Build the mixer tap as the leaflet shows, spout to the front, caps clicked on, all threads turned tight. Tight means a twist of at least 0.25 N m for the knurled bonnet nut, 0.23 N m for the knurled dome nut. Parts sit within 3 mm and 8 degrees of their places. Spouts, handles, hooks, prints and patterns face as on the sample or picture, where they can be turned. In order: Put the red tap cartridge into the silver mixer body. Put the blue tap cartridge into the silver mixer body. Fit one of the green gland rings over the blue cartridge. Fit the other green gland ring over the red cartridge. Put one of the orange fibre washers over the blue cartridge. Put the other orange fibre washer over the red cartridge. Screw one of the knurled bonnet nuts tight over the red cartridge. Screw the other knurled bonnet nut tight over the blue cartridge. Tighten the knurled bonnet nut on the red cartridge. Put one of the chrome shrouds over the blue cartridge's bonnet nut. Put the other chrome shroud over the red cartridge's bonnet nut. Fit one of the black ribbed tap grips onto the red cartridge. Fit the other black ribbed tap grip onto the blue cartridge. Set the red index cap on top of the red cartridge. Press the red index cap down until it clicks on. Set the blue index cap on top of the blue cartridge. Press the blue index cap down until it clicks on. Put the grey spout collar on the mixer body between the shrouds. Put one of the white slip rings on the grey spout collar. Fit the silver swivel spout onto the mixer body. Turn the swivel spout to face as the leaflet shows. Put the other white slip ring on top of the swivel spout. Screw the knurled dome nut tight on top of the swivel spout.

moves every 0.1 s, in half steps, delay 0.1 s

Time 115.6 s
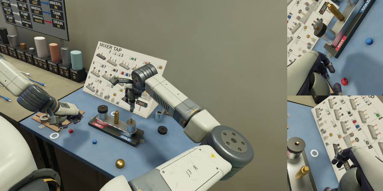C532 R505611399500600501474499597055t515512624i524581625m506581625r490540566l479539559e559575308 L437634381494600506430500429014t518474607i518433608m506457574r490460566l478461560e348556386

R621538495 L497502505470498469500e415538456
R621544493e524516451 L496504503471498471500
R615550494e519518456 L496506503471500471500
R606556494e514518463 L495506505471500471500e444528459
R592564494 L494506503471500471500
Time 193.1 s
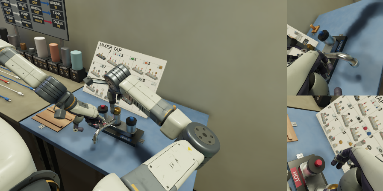C532 R479613401500600500480500598053t519510625i524578625m506577625r490540566l479539560e546583323 L461625369500600500409500458027t516482607i516424608m506456574r490459566l478461559e365556393

R541502525500480500500t497510500
R551502503500480500500t492507499
R545502478500478500500t491501500e534498464
R529504458500478500500t491494500
R503504449500482500500t494490501
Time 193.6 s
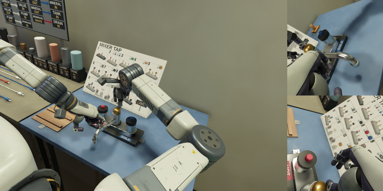C532 R488613401500600501463499593036t513527623i524578625m506577625r490540566l479539560e551583318 L462625369500600500409500458027t516482607i516424608m506456574r490459566l478461559e365556393

R477504451500486500500t498488501
R458502471t502489501
R448500491t505493501
R452500516t507497501
R466500536t508502501
